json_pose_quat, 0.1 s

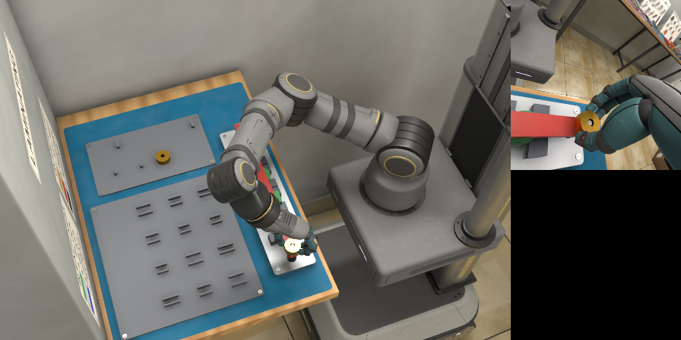R 367 145 885, 0 0 -100, -80 60 1, 25, tips 13 21 105, 20 59 106, 6 59 106. Base. Camera 614 655 1980, -18 -52 -83, -94 33 0
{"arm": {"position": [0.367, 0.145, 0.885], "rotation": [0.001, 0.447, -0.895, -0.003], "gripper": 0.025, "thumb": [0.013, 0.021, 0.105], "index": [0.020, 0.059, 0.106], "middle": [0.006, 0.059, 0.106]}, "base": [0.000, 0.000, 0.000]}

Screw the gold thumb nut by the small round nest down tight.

{"arm": {"position": [0.367, 0.146, 0.884], "rotation": [0.000, 0.218, -0.976, -0.002], "gripper": 0.008, "thumb": [0.014, 0.037, 0.100], "index": [0.019, 0.052, 0.104], "middle": [0.005, 0.052, 0.103]}}
